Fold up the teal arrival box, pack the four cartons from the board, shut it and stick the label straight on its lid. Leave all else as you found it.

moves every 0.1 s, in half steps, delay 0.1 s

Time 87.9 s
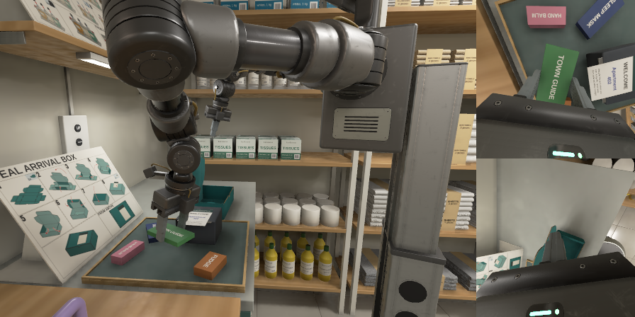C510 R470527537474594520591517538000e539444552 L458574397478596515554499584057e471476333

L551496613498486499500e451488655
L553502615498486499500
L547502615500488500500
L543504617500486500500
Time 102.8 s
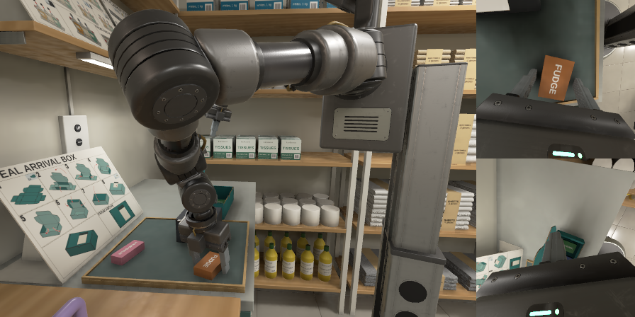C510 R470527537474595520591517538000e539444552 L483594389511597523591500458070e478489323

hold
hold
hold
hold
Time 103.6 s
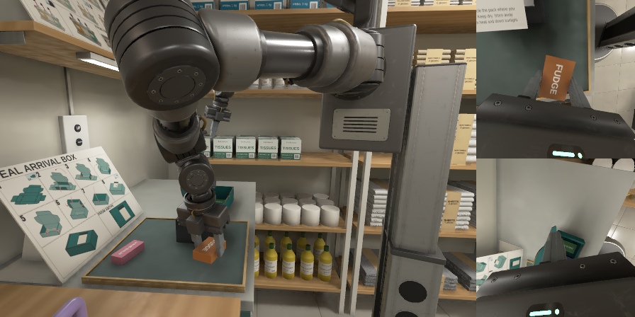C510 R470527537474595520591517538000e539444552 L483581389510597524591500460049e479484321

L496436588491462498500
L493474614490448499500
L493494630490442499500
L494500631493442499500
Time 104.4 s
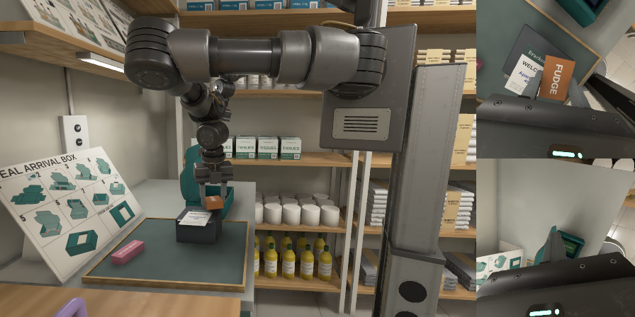C510 R470527537474594520591517538000e539444552 L481570436496599515595499531049e460475371

L493500630499440504500
L494500628499440504500
L495500627502442507500
L495500627504440508500
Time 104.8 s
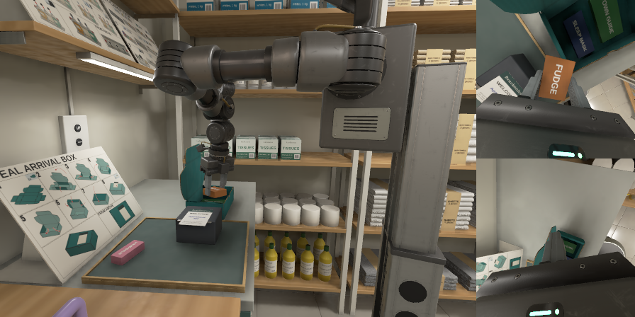C510 R470527538474595520591517538000e539444552 L479570463488599511573502568049e464475402

L494500625505440507500
L494502625505442507500
L493504627506442508500
L493508620508446509500
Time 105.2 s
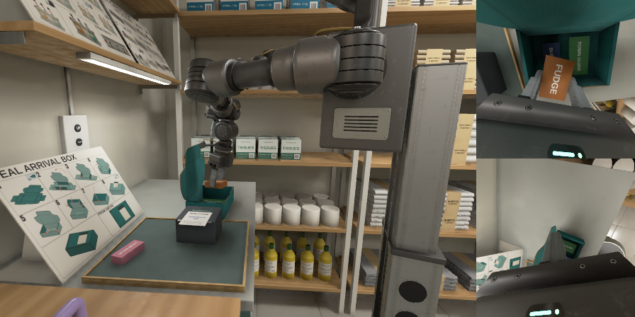C510 R470527537474595520591517538000e539444552 L478571490480598506538502592049e476479429

L496524583506462508500
L497538541503480505500
L494528510
L494512498502498501500
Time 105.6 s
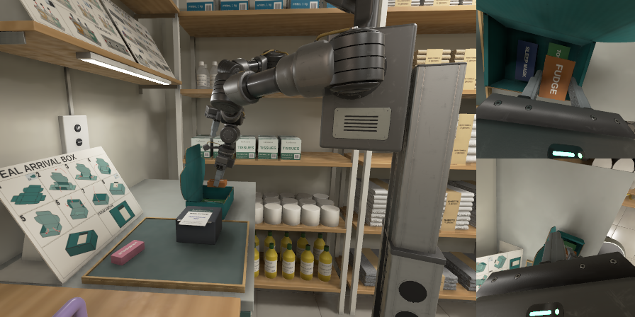C510 R470527538474595520591517538000e539444552 L478576505475597503515501599049e492486446

hold
hold
L496532502
L492562504
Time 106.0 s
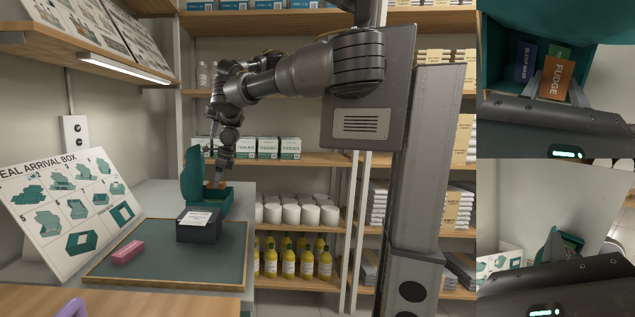C510 R470527537474595520591517538000e539444552 L477577505474597504515500599049e492487447

L493570502
L496558502
L500540500
L501524498500500500510
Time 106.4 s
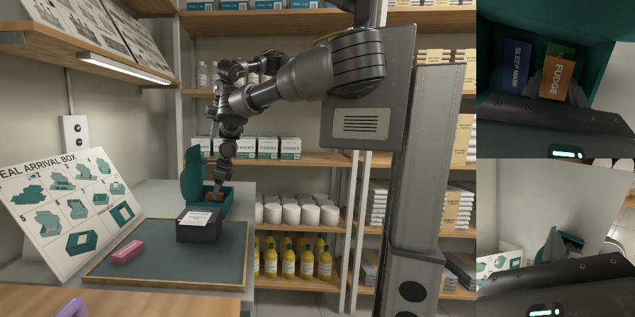C510 R470527538474595520591517538000e539444552 L476591505475597504515500599049e496496448

L500510500
hold
hold
hold
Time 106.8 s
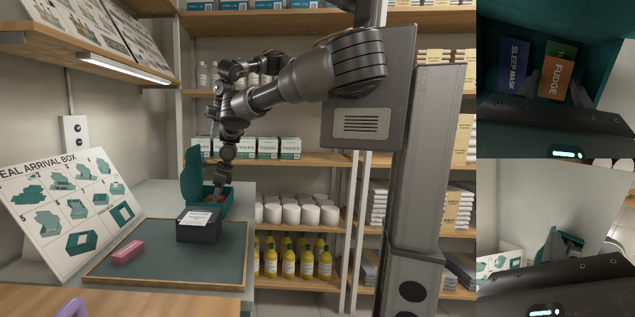C510 R470527538474595520591517538000e539444552 L476593505475597504515500599059e498498449

hold
L507466498
L513432490502498501497
L507422464501490498500
L498434433501480496500
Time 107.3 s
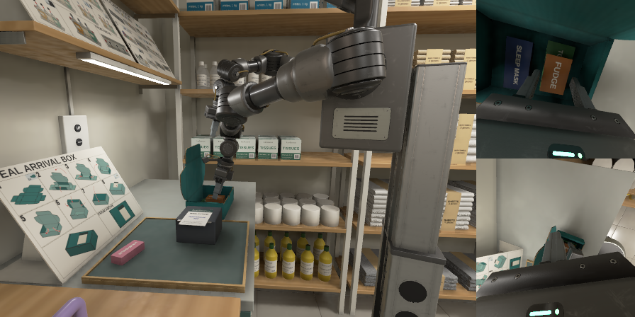C510 R470527538474595520591517538000e539444552 L477586505474596504514500599059e494494447

L492454404501470496500e429450435
L491474383500464494500e434434432
L493488371498460493500e439442423
L495488373500460494500e447448424
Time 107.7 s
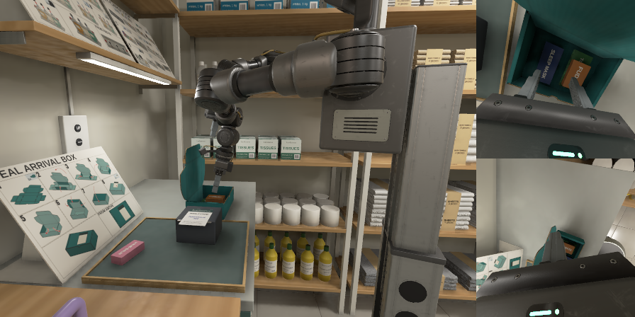C510 R470527537474595520591517538000e539444552 L476576487476597501495498600056e480482434

Re500502500 L496490371500460494500e450464419
L494490370498460496500e452478410
Re501496498 L492490370498460496500e460470414
L490490372498460496500e469466416
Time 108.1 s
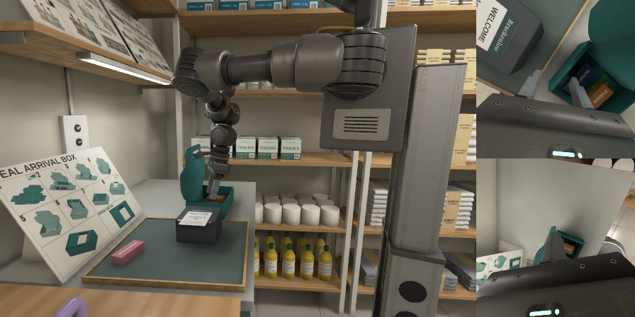C510 R470527538474595520591517538000e539444552 L475574461479598495467498595056e469475417

L485490372497458497500e469474406
L471490379497458497500
L444498393497456497500
L421504410496458499500
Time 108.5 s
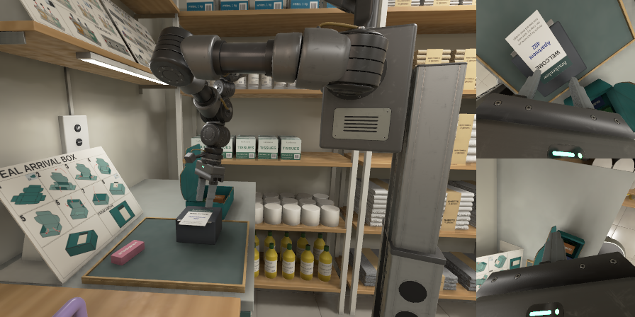C510 R470527538474594520591517538000e539443551 L471572435483598489441499581056e463469397

L404506425496460502500
L396506434496460502500
L394508440496462502500
L394508440496462505500
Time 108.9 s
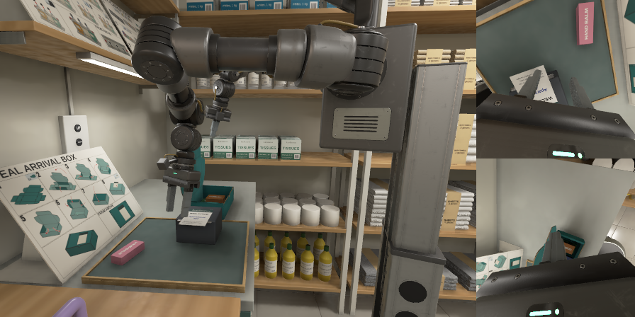C510 R470527537474595520591517538000e539443552 L452573418488598482420501560056e461471381

L397512439496462505500
L401516443496466505500
L430530462497476503500
L466540482497488503500
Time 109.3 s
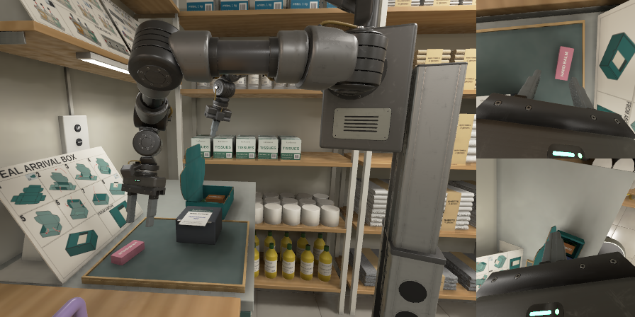C510 R470527537474594520591517538000e539443552 L431575405492597476407501536056e460475378

L490530497
hold
hold
hold
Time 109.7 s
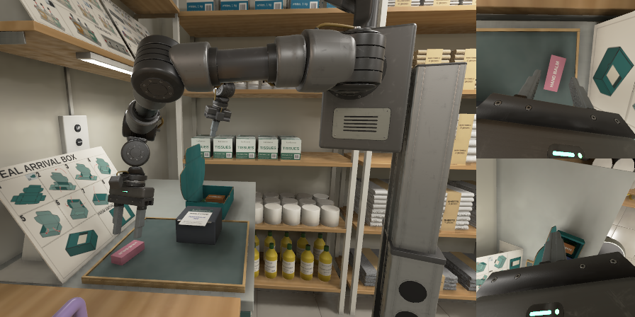C510 R470527538474595520591517538000e539443551 L426581403492596475405500531056e460479380

L500540500500502500500
L499574502500504500500
L502572501
L499540502502502501500
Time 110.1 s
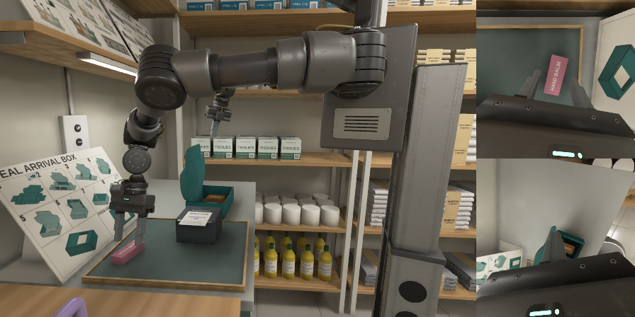C510 R470527537474594520591517538000e539443551 L426589403492596475405500532056e461485382

L500516500
L503504500
hold
L500500500500500500472
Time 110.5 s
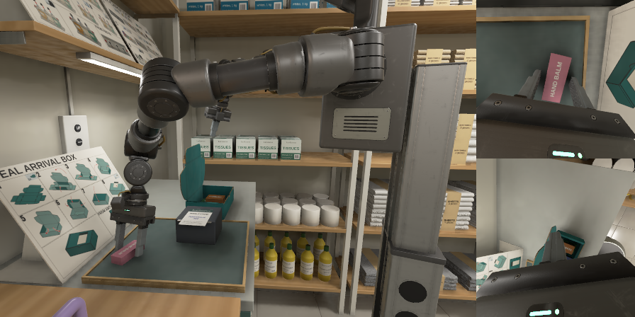C510 R470527537474595520591517538000e539443551 L426594403491597476406500533056e461489383

hold
hold
hold
hold
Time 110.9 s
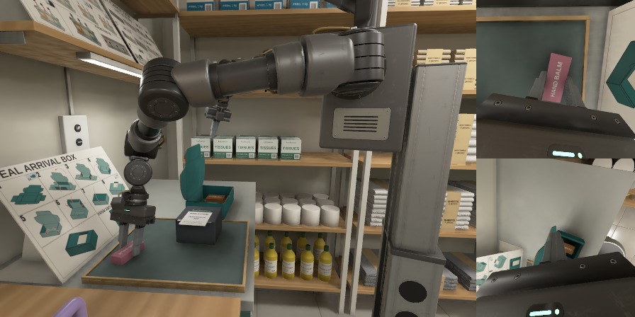C510 R470527538474595520591517538000e539443551 L426594403491597475406500533034e461489383

hold
L500500500500500500494
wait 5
L500450500
L503400503e492424475
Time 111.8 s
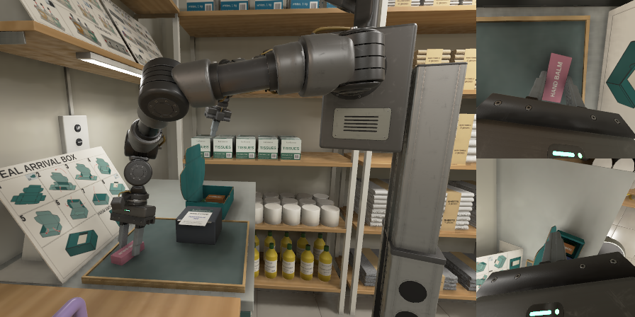C510 R470527537474595520591517538000e539443551 L426594403491597475406500533034e461489383

L517380514501508498500e493408474
L538398529501518496500e499422483
L559432555503530497500e502446501
L578470576504542495500e502472520
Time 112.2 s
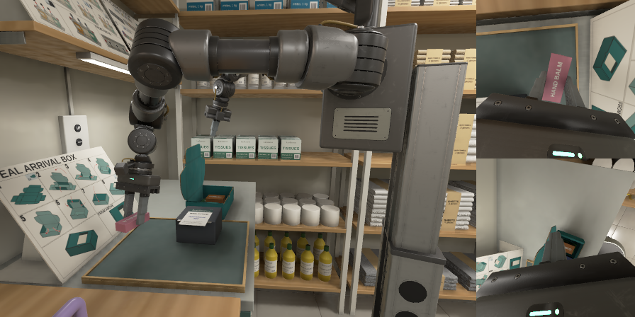C510 R470527537474595520591517538000e539443551 L431571407490597478409500541034e460473378

L590494586504548495500e503484537
L590498586504550495500e504490551
L594502584503550497500
L593500588504550498500
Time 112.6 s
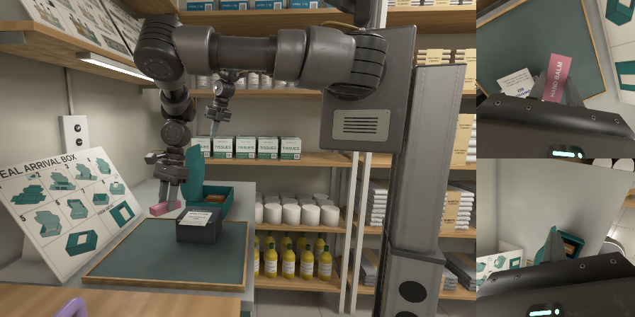C510 R470527538474595520591517538000e539444551 L449570425485598484428501570034e461469384

L587502592503550500500
L575502600503552500500
L558502609500552500500e527498598
L542502618500550503500
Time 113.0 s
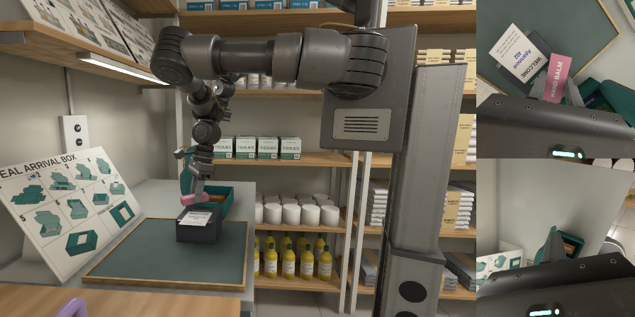C510 R470527537474595520591517538000e539443551 L466570445481598492459499591034e463469400

L529500624502550504500
L524500624500550506500
L519504623500550506500
L518512615499546507500
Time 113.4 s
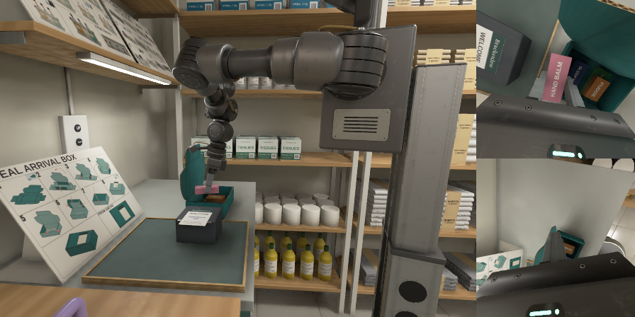C510 R470527538474595520591517538000e539443551 L472571471477597499495500600034e471470421

L513526581500532506500e541520563
L506538539500516503500e523522532
L499528510
L498510499
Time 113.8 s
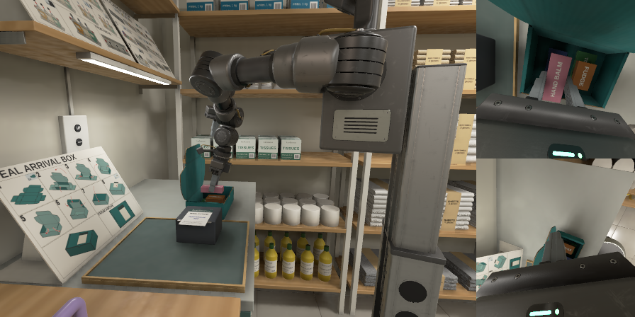C510 R470527538474595520591517538000e539444551 L475577486475597504515500599034e480474434

hold
hold
Re500500500 L494530500e497538495
L490560502e498566496
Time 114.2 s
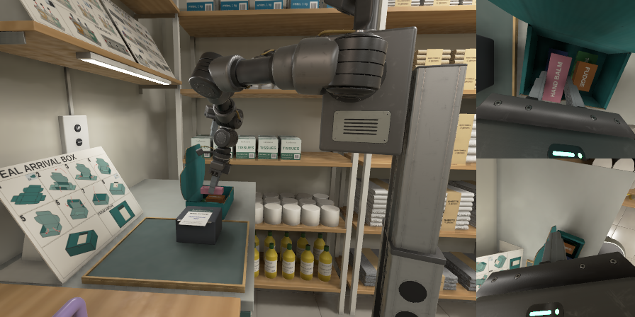C510 R470527537474595520591517538000e539444551 L474577485474597504515500599034e480475434

L492566501e501570496
L496554499e502558494
L500536497e503540497
L501522498502500501510
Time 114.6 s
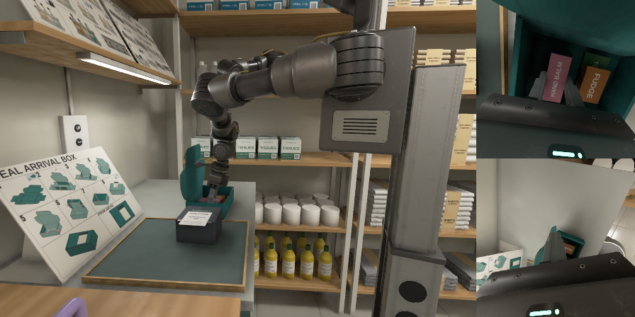C510 R470527538474595520591517538000e539444551 L473590485475597503514500599034e480488434

hold
L500502500
hold
hold
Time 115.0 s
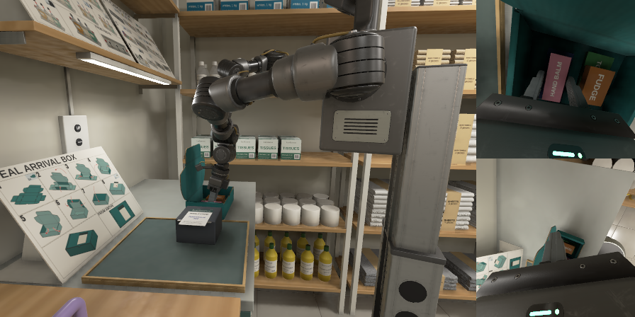C510 R470527538474595520591517538000e539444551 L473592485474597504515500599044e480491433

L500500500
hold
hold
L508464499
L514428499500500500482
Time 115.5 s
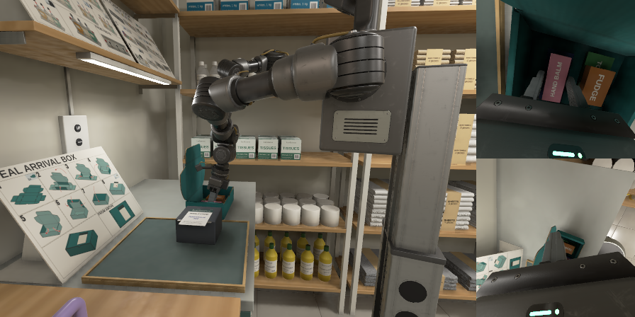C510 R470527538474595520591517538000e539444551 L473592485474597504515500599044e480491433

L510400498500502500500
R500498494501494498500 L501392496498506499500
R491500479503468490500 L486392486494526498500
R480502462507440482500 L472400471490548494500
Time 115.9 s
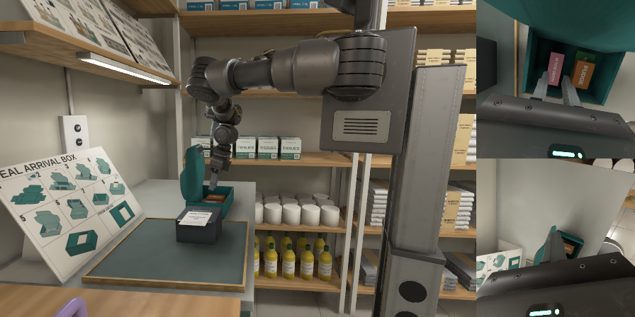C510 R470527537474595519589516542000e539444551 L474571485475597505519500598026e477478431

R473502451507424480500 L458414460488566490500
R471500447507420480500 L452428454489578488500e473426430
R473500451505420481500 L453436453491582489500
R475500453504418483500 L455434454494582492500
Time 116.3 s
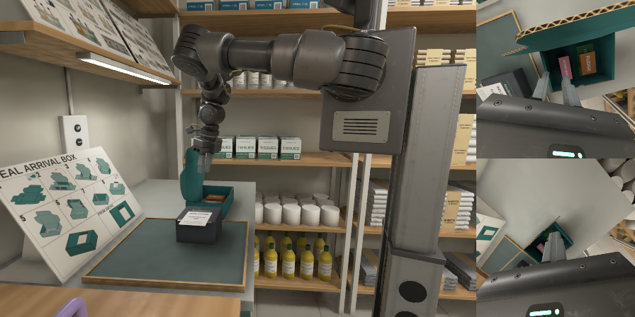C510 R464528527481597512556501583000e534443543 L466554477484598507563505577026e472462419

R476502451502418486500 L458436457495584493500
R474506447502422488500 L455438457497584495500
R473518430501440490500e469506432 L454442456500582494500
R473530420500460494500 L454452456502580494500
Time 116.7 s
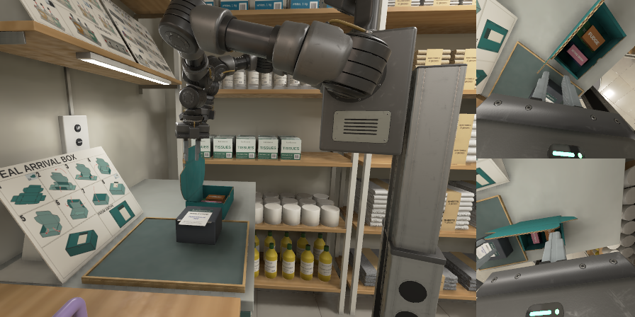C510 R459529516486599504502497600000e528443532 L456541468494599511596503527026e469450405

R484530445500480497500 L466498463504564495500
R495524478 L475542477503546497500
R504514501 L489566491500524500500
R512510505 L497558503
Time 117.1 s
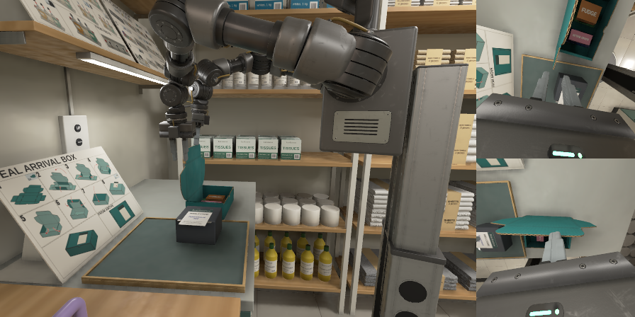C510 R456534506488599502489497599000e523446522 L450543460502599514599500486026e467448396

R520512504 L502536501
R527516502
R534522500
R538530501
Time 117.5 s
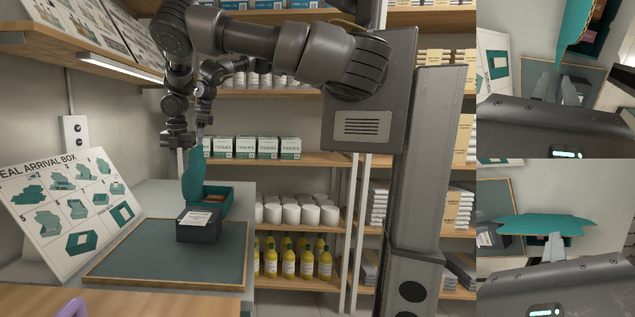C510 R460534505487599502489497599000e524445525 L450549460502599514599500485026e466453397

R538540501
R533552501
R524566502 L493504505
R515566504
